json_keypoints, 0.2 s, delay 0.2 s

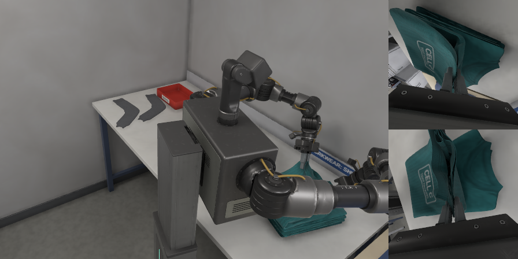R 539 -76 157, -28 45 -85, 95 1 -31, 7. L 539 105 156, -28 -46 -85, 95 0 -31, 6. Base. Camera -374 -766 1046, 32 78 -53, 94 -34 6
{"right": {"points": [572.6, -130.4, 258.5, 526.0, -76.1, 161.2, 552.0, -76.0, 152.6]}, "left": {"points": [572.3, 160.1, 257.9, 551.2, 105.5, 152.3, 526.2, 105.5, 160.6]}, "base": [0.0, 0.0, 0.000]}

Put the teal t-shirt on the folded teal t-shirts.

{"right": {"points": [607.5, -130.2, 223.5, 554.8, -75.8, 129.7, 578.1, -75.7, 120.0]}, "left": {"points": [606.8, 159.6, 222.5, 577.5, 105.3, 118.8, 554.2, 105.2, 128.4]}, "base": [-0.1, 0.0, 0.000]}
